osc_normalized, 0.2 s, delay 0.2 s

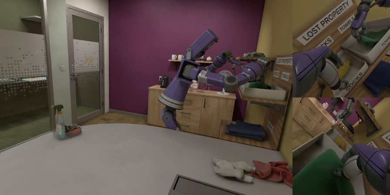R 597 -94 437, 24 11 -97, 20 97 16, 4, tips 24 38 125, 21 61 127, 4 54 125, -13 51 122. L 497 151 502, 15 -9 -98, -83 52 -18, 46, tips 15 -16 124, 21 -78 125, 4 -77 126, -13 -78 121. Base. Camera -28 -1656 617, -18 96 -22, 98 20 4

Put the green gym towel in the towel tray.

[0.000, 0.004, -0.001, 0.000, 0.000, 0.000, 1.00, 0.003, 0.038, -0.022, -0.006, -0.028, -0.010, -0.002, -0.015, -0.009, 0.000, 0.000, 0.000, 0.000, 0.000, 0.000, 0.000, 0.000, 0.000, 0.03, 0.000, 0.000, 0.000, 0.000, 0.000, 0.000, 0.000, 0.000, 0.000, 0.000, 0.000, 0.000, 0.000, 0.000, 0.000]
